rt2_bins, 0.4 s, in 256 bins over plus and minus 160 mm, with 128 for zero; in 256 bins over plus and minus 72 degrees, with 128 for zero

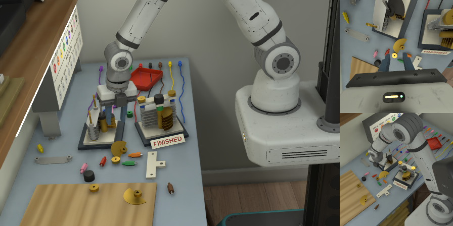R 557 29 136, 16 -9 -98, -92 -38 -11, 35. Base. Camera 374 1312 924, 1 -85 -52, -100 3 -6

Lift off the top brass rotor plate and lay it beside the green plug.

0 115 131 112 116 123 153 174 128 128 128
